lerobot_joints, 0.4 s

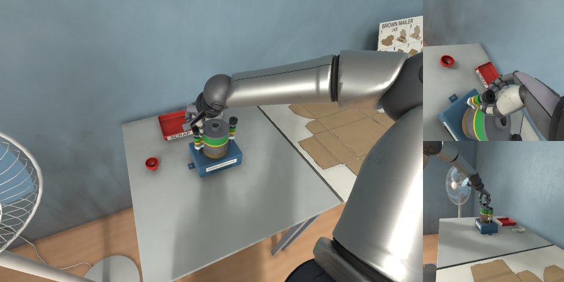R joints 148 42 29 111 -84 -37 47, 525 -149 174, 0 0 -100, 98 19 0, 33, tips 12 16 104, 20 62 105, 6 62 105, -8 34 55. Torso joints 629. Base. Head -22 48. Camera 124 -32 581, 62 -26 -74, -38 -92 0
{"j1.pos": 148.0, "j2.pos": 41.7, "j3.pos": 29.3, "j4.pos": 111.4, "j5.pos": -84.3, "j6.pos": -36.6, "j7.pos": 47.4, "grip.pos": 41, "thumb_x.pos": 12.5, "thumb_y.pos": 16.4, "thumb_z.pos": 104.1, "index_x.pos": 19.9, "index_y.pos": 62.0, "index_z.pos": 105.4, "middle_x.pos": 5.6, "middle_y.pos": 62.4, "middle_z.pos": 105.4, "ring_x.pos": -8.2, "ring_y.pos": 33.8, "ring_z.pos": 55.1, "t1.pos": 629.3, "forward.pos": 0.0, "left.pos": 0.0, "turn_left.pos": 0.0, "pan.pos": -22.4, "tilt.pos": 47.7}

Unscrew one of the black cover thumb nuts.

{"j1.pos": 148.0, "j2.pos": 21.2, "j3.pos": 27.8, "j4.pos": 108.0, "j5.pos": -83.6, "j6.pos": -56.2, "j7.pos": 103.2, "grip.pos": 42, "thumb_x.pos": 12.6, "thumb_y.pos": 16.5, "thumb_z.pos": 104.1, "index_x.pos": 19.9, "index_y.pos": 61.5, "index_z.pos": 105.4, "middle_x.pos": 5.5, "middle_y.pos": 62.8, "middle_z.pos": 105.4, "ring_x.pos": -8.2, "ring_y.pos": 33.8, "ring_z.pos": 54.9, "t1.pos": 629.5, "forward.pos": 0.0, "left.pos": -0.2, "turn_left.pos": 0.0, "pan.pos": -22.2, "tilt.pos": 47.7}
